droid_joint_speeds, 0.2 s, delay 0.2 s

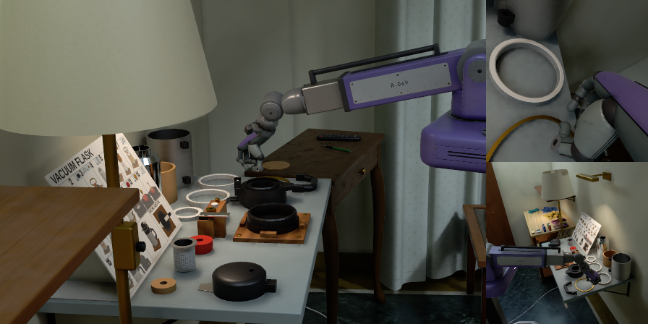R joints -11 77 88 -19 -51 39, 684 95 29, -10 4 -99, 94 -33 -10, 5, tips 18 30 103, 18 63 105, 7 36 86, -9 31 78, -18 32 70. Torso joints 706. Base. Camera -424 1931 694, 50 -82 -28, -86 -52 -4

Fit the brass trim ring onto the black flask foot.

[0.00, -0.01, 0.002, 0.00, 0.01, 0.00, 0.96, 0.000, 0.000, 0.000, 0.000, 0.000, 0.000, 0.000, 0.000, 0.000, 0.000, 0.000, 0.000, 0.000, 0.000, 0.000, 0.000, 0.000, 0.000, 0.00]
